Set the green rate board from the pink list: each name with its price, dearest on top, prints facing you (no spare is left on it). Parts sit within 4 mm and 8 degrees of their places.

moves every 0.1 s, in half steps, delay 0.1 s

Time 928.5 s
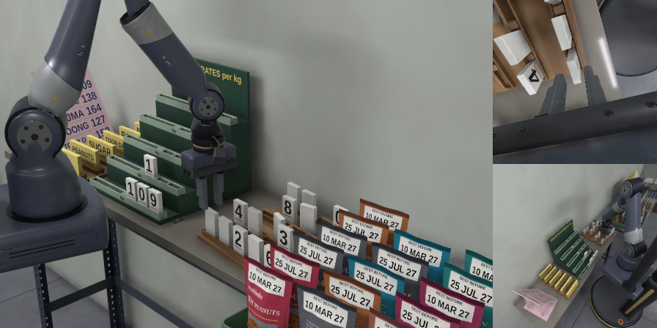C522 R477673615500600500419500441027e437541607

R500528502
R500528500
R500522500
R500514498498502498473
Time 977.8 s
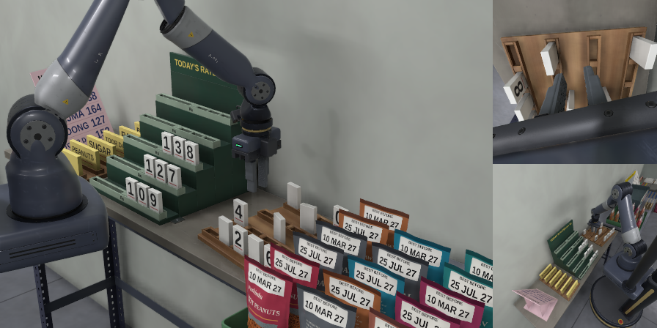C522 R505670629499600500566501575027e447549614

R595508461500494498500
R589506461
R566504470500498498500
R545504479
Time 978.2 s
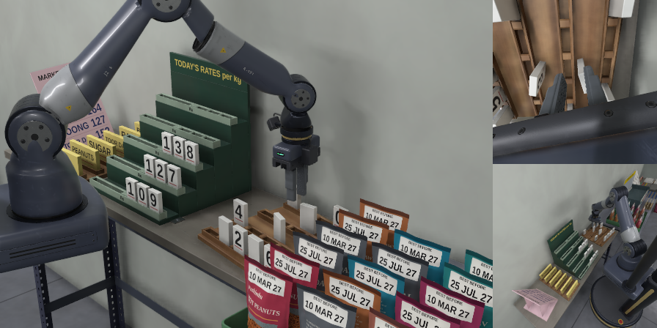C522 R525672621500600500563500577027e459559611

R519502490
hold
hold
hold
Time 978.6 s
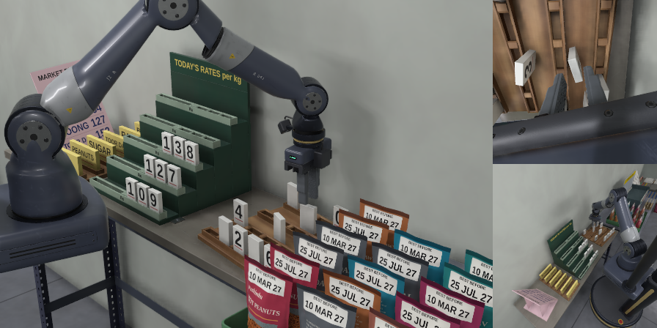C522 R529673619500600500563500578027e463562609

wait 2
R498498500
R498496502
hold
R498498500
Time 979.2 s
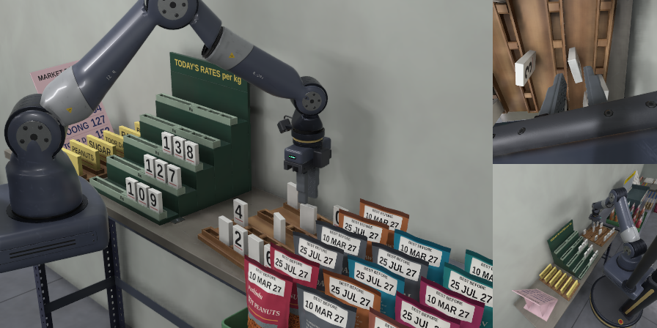C522 R529673619500600500563500578027e462562610

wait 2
R498508498
R500520498
R500528498498500500500
R500530498
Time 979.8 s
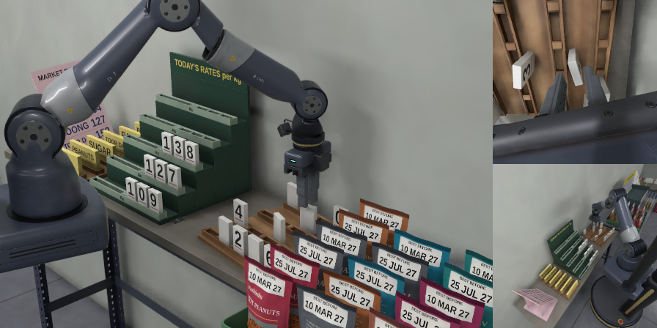C522 R529676619500600500563500578027e464564610

R498524500
R498516500500502500473
R498508500
hold
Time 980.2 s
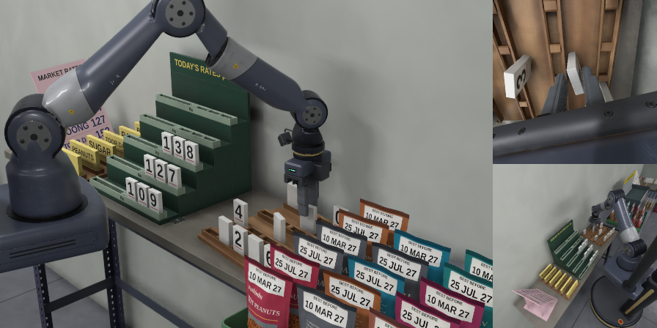C522 R529680619500600499564501577019e466566610

hold
hold
R498488500
R498470500
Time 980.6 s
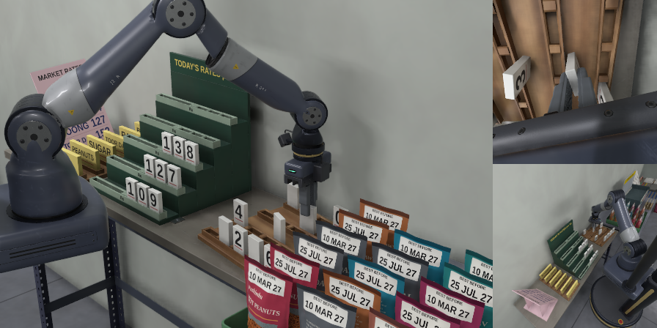C522 R529680619500600499564501577011e466566610

R498444500
R498420500
R496412501500504500500
R491416505502512500500
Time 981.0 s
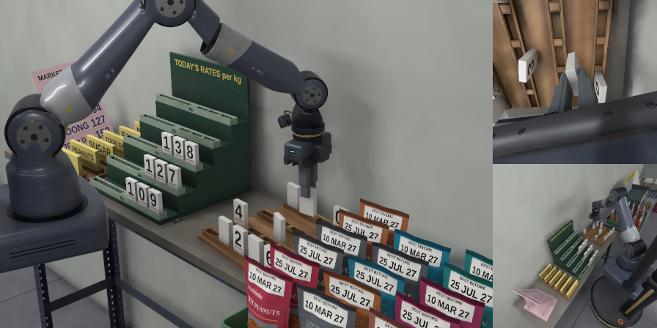C522 R529667619500600499564500577011e461561610

R477424519502532500500
R459432539500552500500
R445440556500568500500
R436454561500580502500
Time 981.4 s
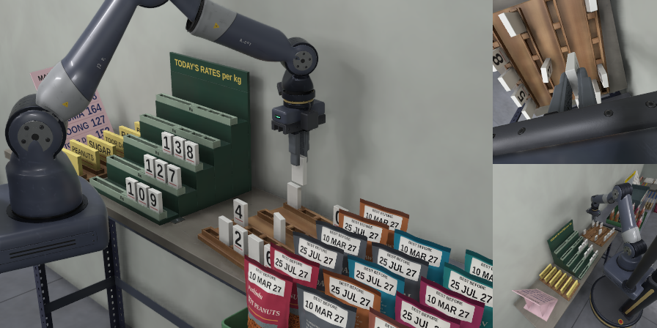C522 R521650627501600499587500550011e449550612

R434464564502588502500
R436472563502590500500
R438478559502588500500
R441482557502590502500
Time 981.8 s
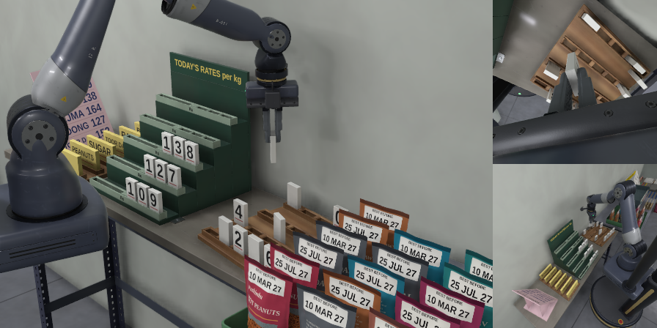C522 R508644640501600499599499486011e438543616

R441484557502590502500
R443486555500590500500
R443488555500590500500
R443492555502590500500
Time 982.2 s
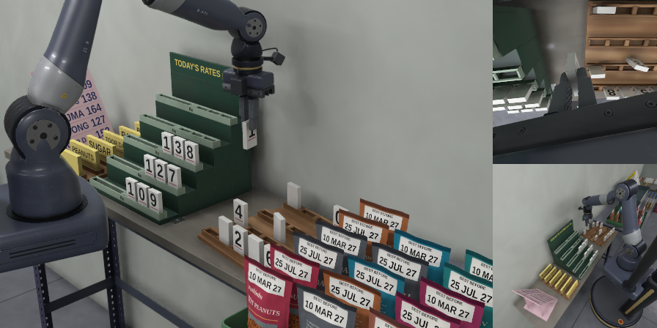C522 R495641653500600499569499427011e430540619

R441494555502590500500
R441494555502590502500
R438496559502590502500
R438498561502590500500
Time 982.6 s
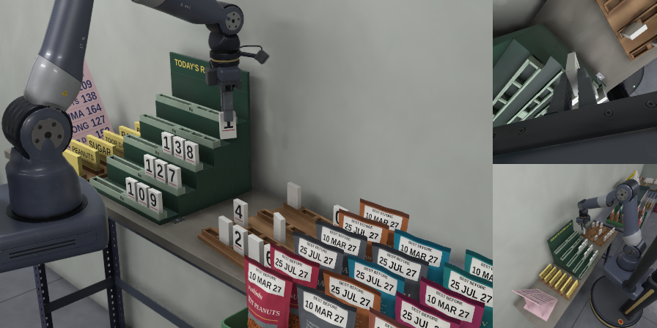C522 R482640665500600499509499400011e424538622

R432498564500590500500
R427498568500588500500
R429500568502580500500
R434502562502568500500
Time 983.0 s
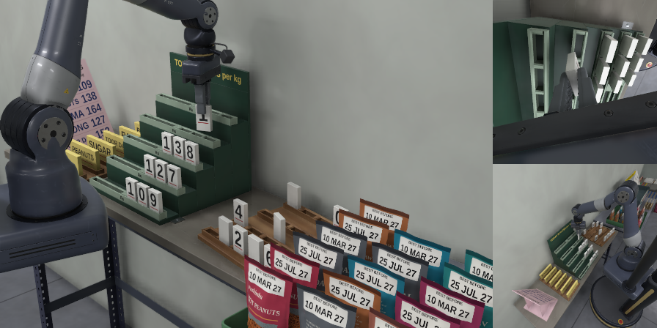C522 R469640678500600498453499412011e420538626

R446504550502550502500
R461504536502532502500
R480502518502518500500
R493500505500506500500
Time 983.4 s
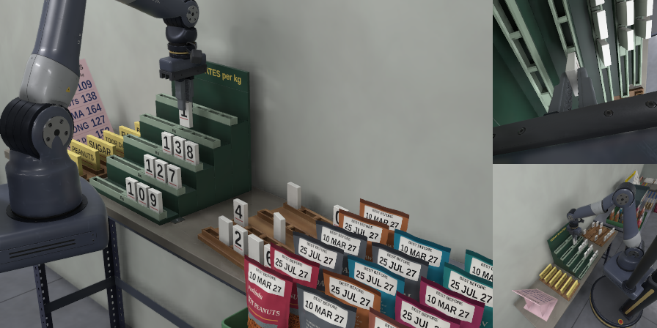C522 R458641688500600499426499432011e416538630

hold
hold
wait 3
R500500496
hold
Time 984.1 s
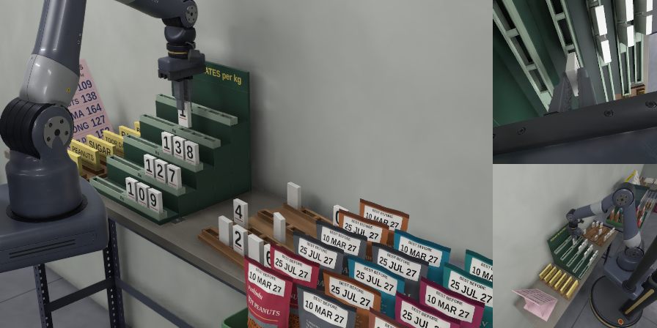C522 R458641688500600499426499432011e416538630

R500500496
hold
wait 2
R500502498502500500500
R502508500
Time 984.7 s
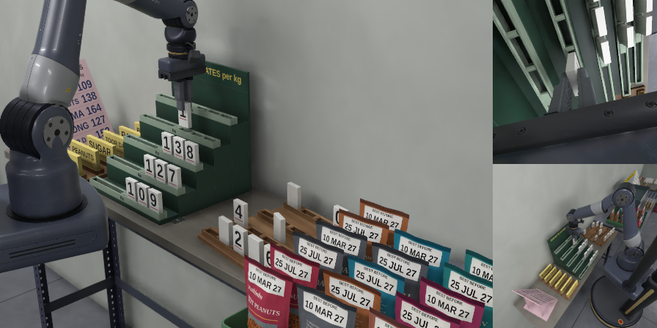C522 R458641688500600499426499432011e416538630

R502510500502500500500
R500510498
R500510496
R500510498
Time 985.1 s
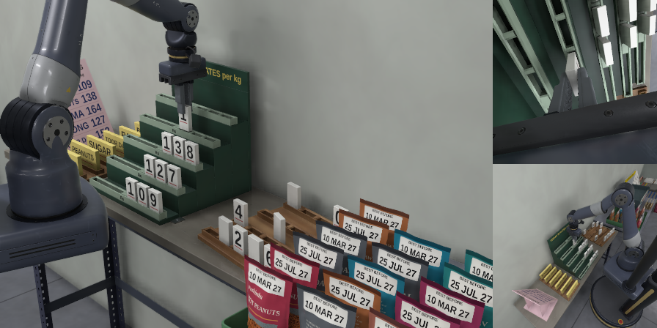C522 R459644688499600500426499432011e417539631

R500510498
R500510498
R500510498
R498510498
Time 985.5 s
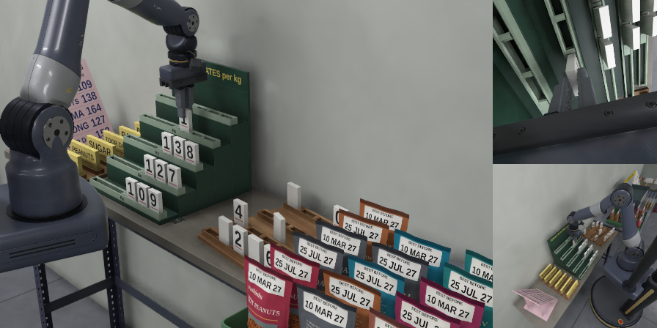C522 R459646688499600500426499432011e418539632

R498508498
hold
R500500498
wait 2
R500500498502500502516
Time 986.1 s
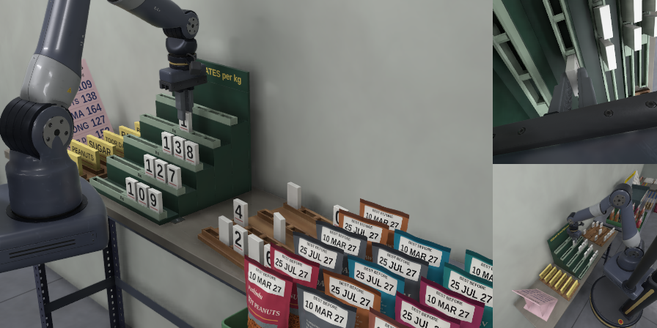C522 R459648688499600500426499432011e418540633

hold
R500500498500500500500
hold
R500490498
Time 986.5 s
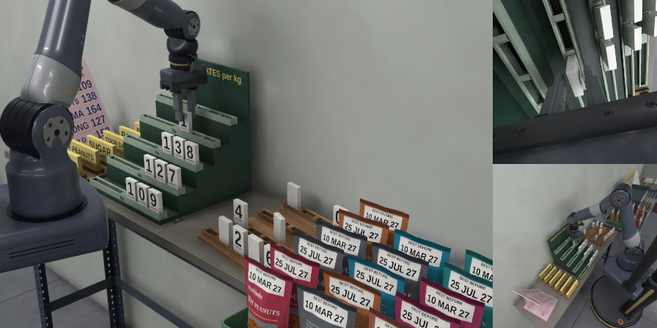C522 R459648688499600500426499432027e418540633

R502476496
R514470484
R531472461
R548482437
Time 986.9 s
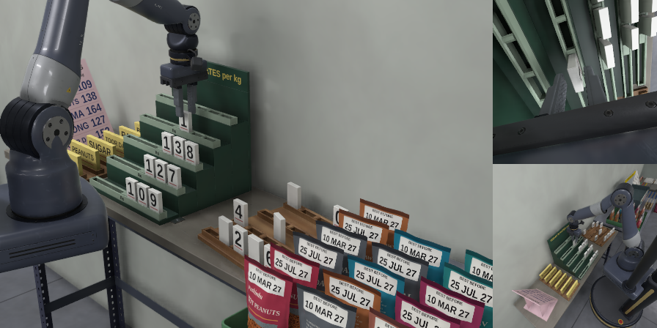C522 R460644687499600500426499432027e418539631

R554498418500502500500
R554510408
R550520403500502498500
R545528399500504498500
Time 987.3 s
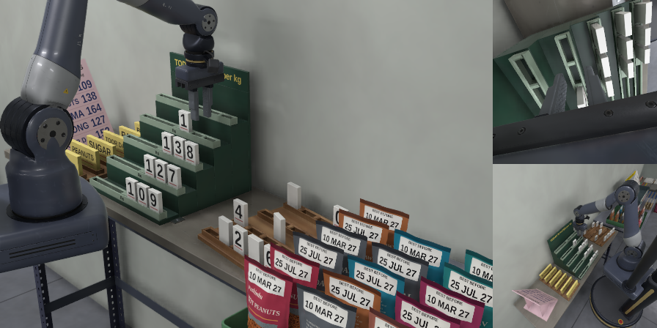C522 R472644669498600501426499433027e421537622

R537532398
R533534399498504500500
R531536399498504500500
R529538399498504498500
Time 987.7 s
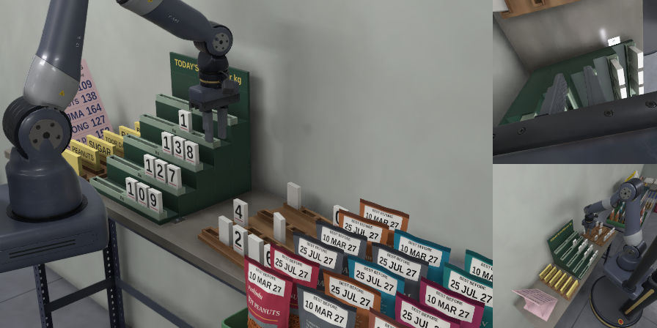C522 R479650650499600501424500435027e424537617

R526538400498504498500
R525538398498506500500
R525538398
R525538398500504500500
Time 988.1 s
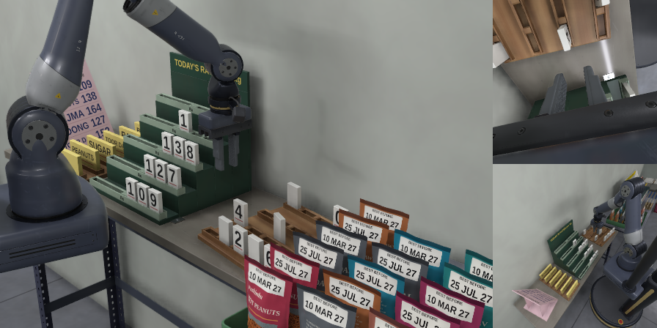C522 R486658628499600501422499438027e431539611

R525536398500504498500
R527534398498504498500
R529532399498504500500
R530530401498504500500
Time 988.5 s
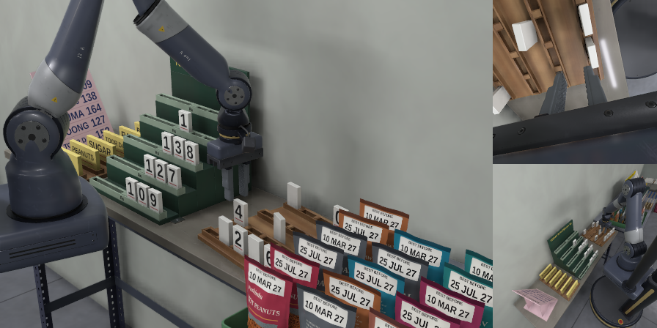C522 R492668603499600501420500440027e441543600

R530524403
R529518415
R522514438
R512508465
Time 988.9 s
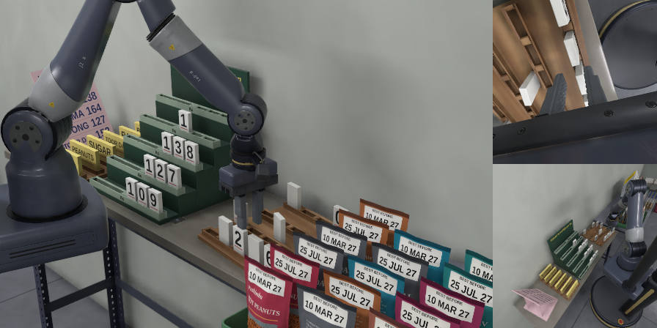C522 R499673584499600501419500441027e448548591

R506502487
hold
hold
hold
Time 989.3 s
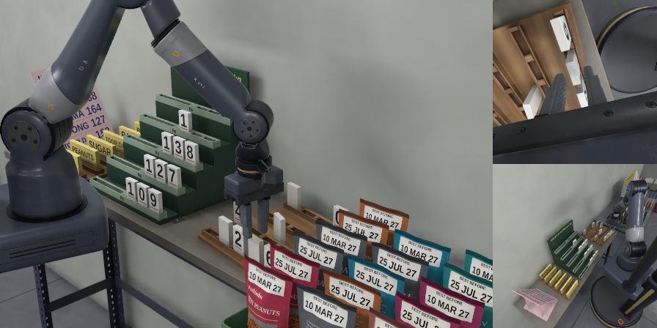C522 R500673581499600501419500441027e448549590

hold
hold
R498500504
hold
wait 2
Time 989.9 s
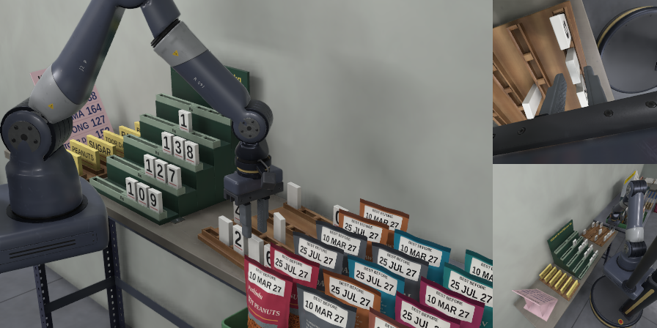C522 R500674582499600500419500441027e448549590

R500510500500502498500
R502520500
R502526500
R500524500
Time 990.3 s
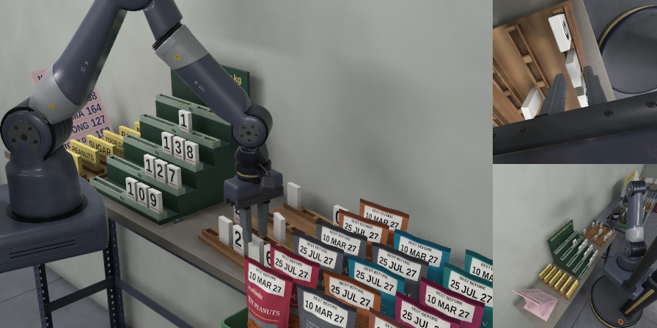C522 R500677582500600501419500442027e451551590

R498518500
R498512500498500500473
R500506500
hold
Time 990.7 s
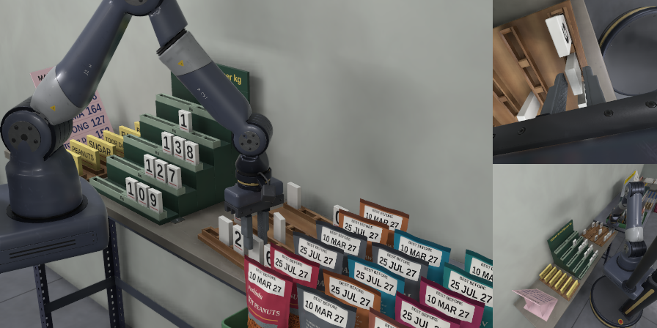C522 R500680582500600500419500442015e453552590

hold
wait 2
R500496500
R498482500
R498462500
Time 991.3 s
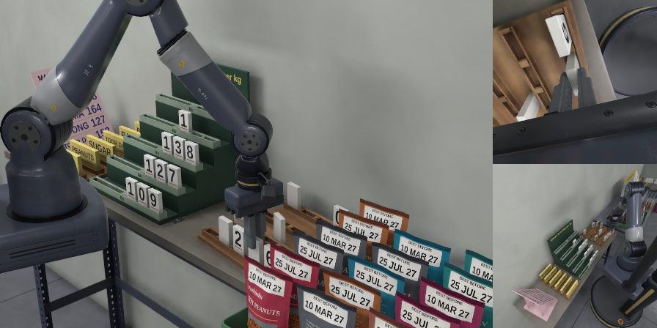C522 R500680582500600500419500442011e452551590

R498436500
R498416502500498500500
R497418506500492500500
R494428513500482500500
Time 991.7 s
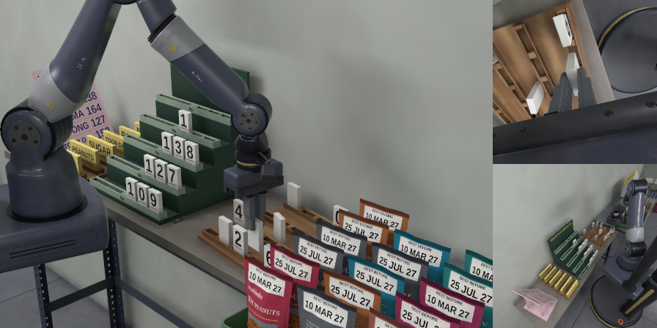C522 R500665582500600500419500441011e442544592

R487436539500462500500
R478440564500444500500
R472450581500430502500
R469460589500420502500
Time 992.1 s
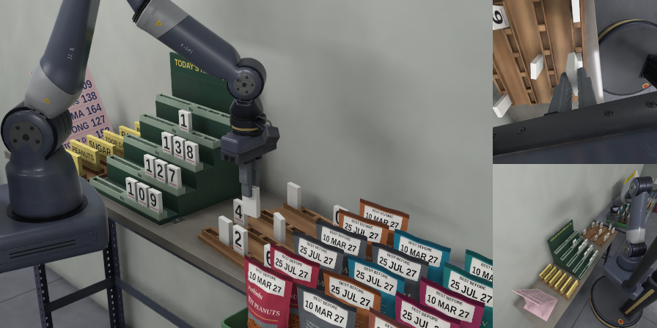C522 R497653590501600500437500422011e433539596

R469470591500412500500
R469474589500410500500
R471478585500412502500
R472482581502412502500
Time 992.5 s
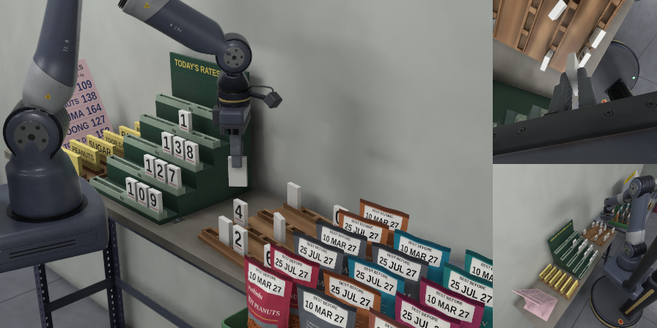C522 R491646609500600499496499400011e424535603

R472484581502410500500
R472484579500410500500
R472486579500410500500
R474486579500410500500
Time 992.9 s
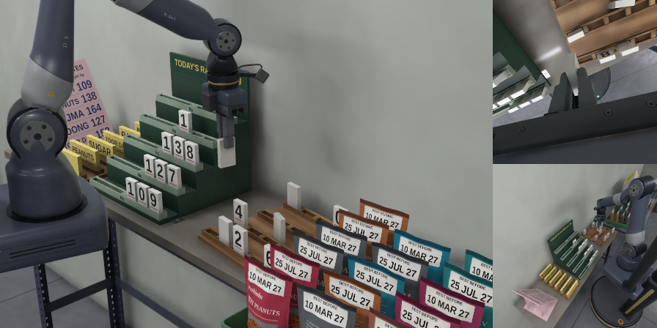C522 R485642627500600499559499419011e419534607

R472488581500410500500
R472490583502410502500
R471492585502410502500
R469496587500412500500
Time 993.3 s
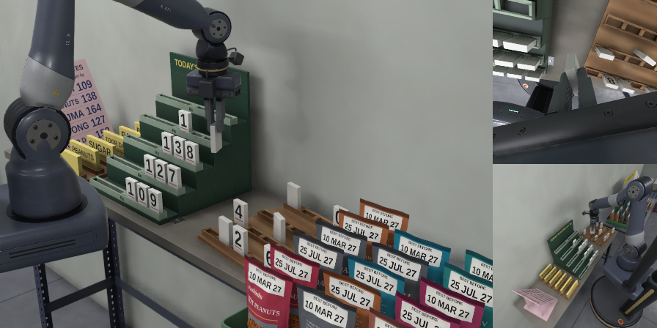C522 R478640647499600499598500482011e417534613

R468498595500412500500
R466502597502416500500
R468502593502428500500
R472502583502442500500
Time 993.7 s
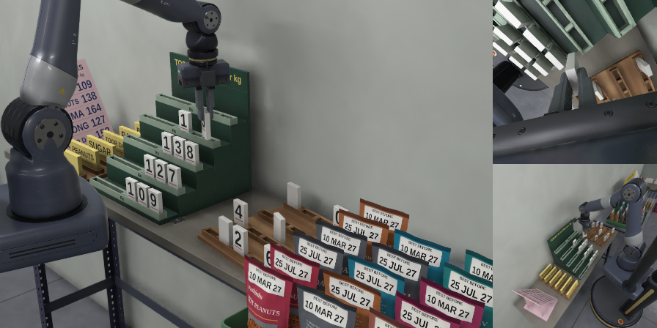C522 R472640665500600499592501539011e417535619

R478502564500460500500
R485504540500476500500
R494502517502488500500
R500500504
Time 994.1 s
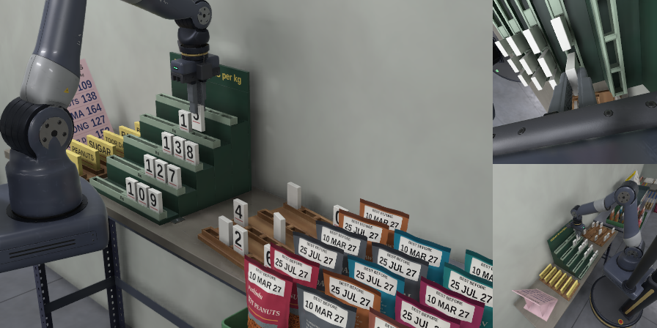C522 R467641680500600499574501567011e418538627

R500498498
hold
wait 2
R500498496
hold
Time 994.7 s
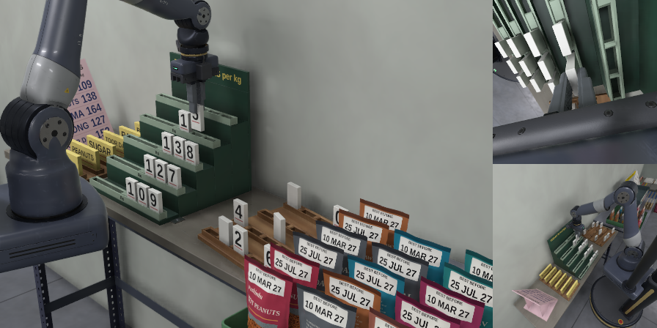C522 R467641680500600500574500567011e418538627

R500498496
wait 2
R500500498
R500502498
R498506498
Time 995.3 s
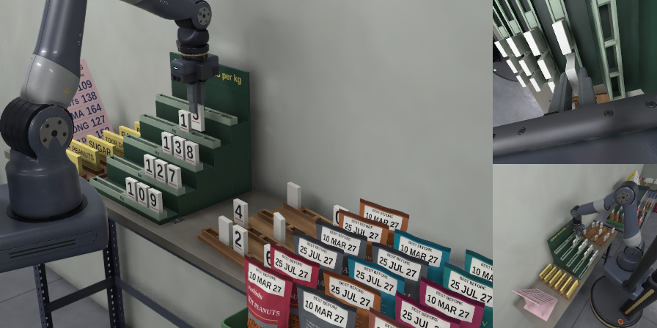C522 R467641680500600500574500567011e418538627

R498508498
R498510498
R498510498498500502500
R498510498
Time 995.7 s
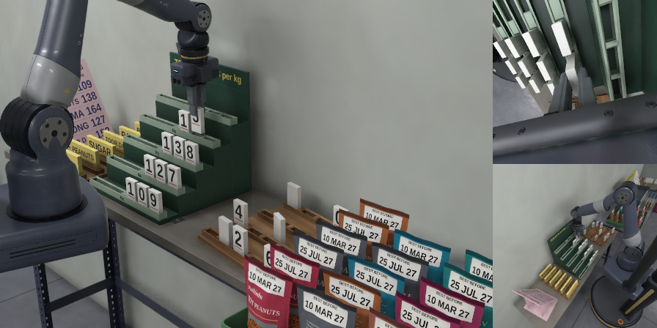C522 R467642680500600500574500567011e419538627

R498510498500500500500
R499510496
R500510498
R500510498
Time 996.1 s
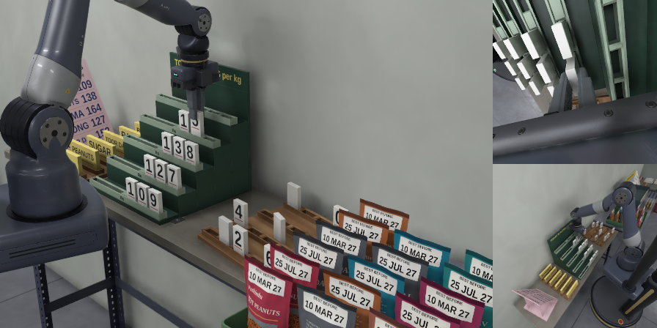C522 R466645679499600499574501567011e420539628

R500510498
R500508498
R500506498
hold
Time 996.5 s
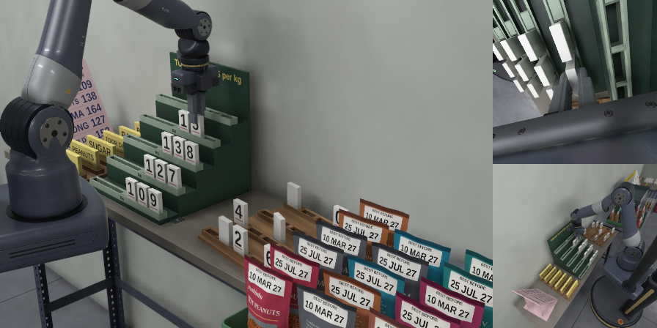C522 R466647680499600499574501567011e421539629

hold
R500500498500500500516
hold
hold
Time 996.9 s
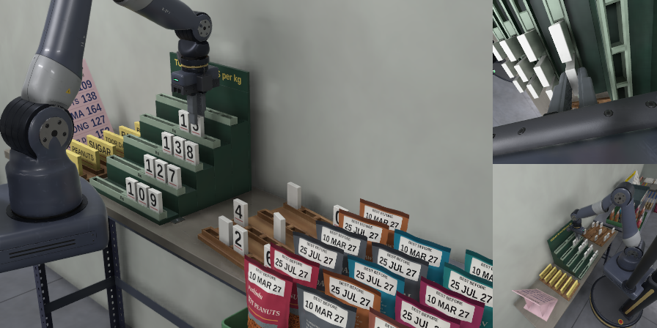C522 R466648679499600499574501567016e421539629

hold
R500496498
R500486496
R503476492
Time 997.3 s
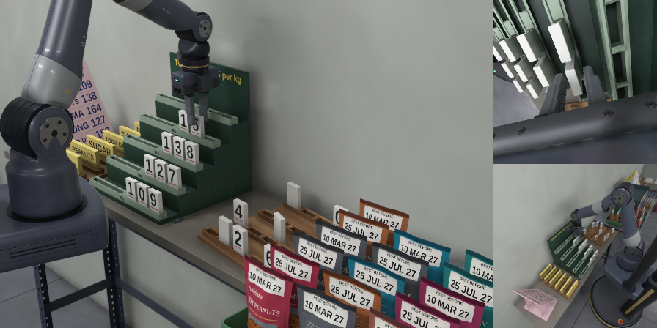C522 R467647679499600499574501567027e420539629

R519478476
R536488456
R552500436
R564510423500502500500
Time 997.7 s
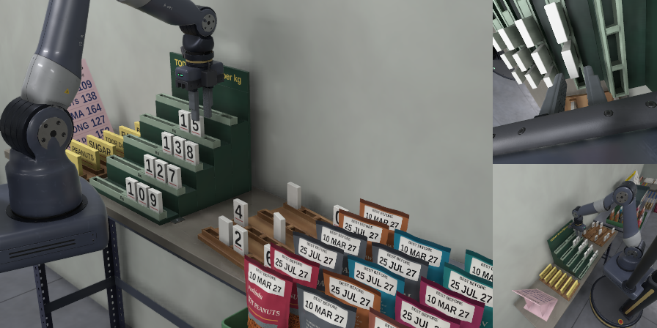C522 R472644673499600499574501567027e422538625

R569520416
R569524416500504498500
R567528417
R566530419500504498500
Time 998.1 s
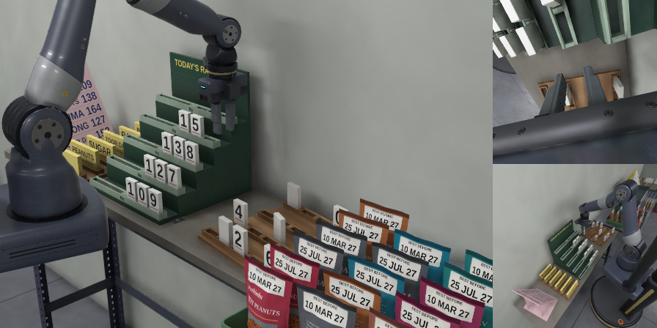C522 R487648656499600500575501566027e430540620

R564532419498504500500
R564534419498504498500
R564536419500504498500
R562534419500506498500
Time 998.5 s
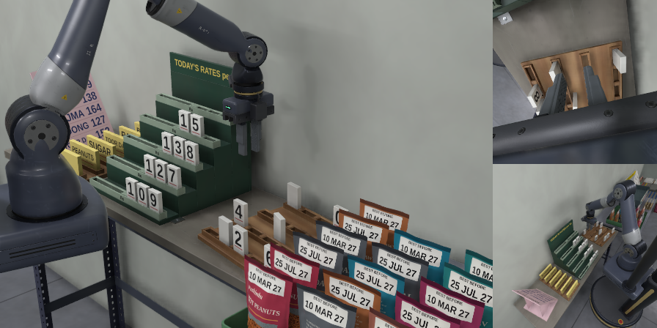C522 R501656639499600500577501564027e441545616

R564534419
R562534421500504500500
R562532419500504500500
R564530419498504498500
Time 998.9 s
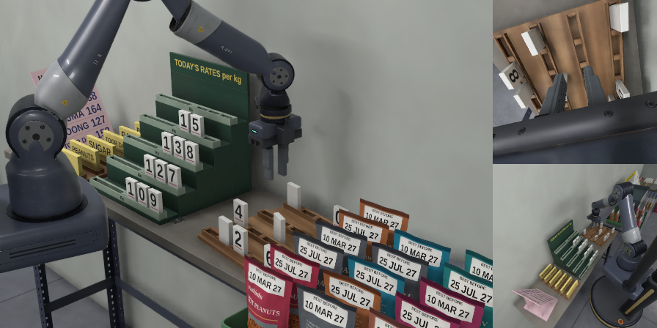C522 R514662624499600500579500561027e450550611

R564528419498504498500
R564526419
R564522419
R559518427
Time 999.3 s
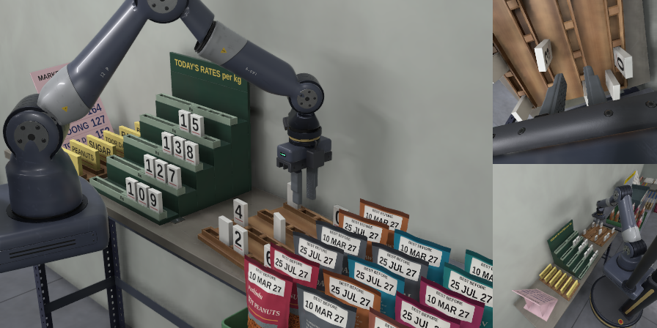C522 R530670604499600500581500559027e463562601

R545514443
R531510461
R514504482
hold
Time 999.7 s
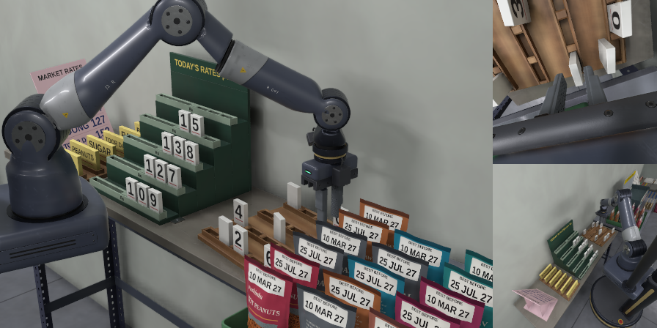C522 R539672594500600500581500559027e468568597

hold
hold
hold
hold
